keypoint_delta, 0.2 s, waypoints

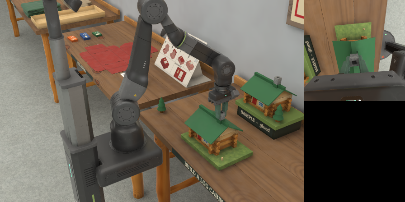R 260 847 1323, 0 100 0, -86 0 -50, 23. Base. Camera 1036, -2 50 87, 100 4 0

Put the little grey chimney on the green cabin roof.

R500501499480501489519501512 B500500500
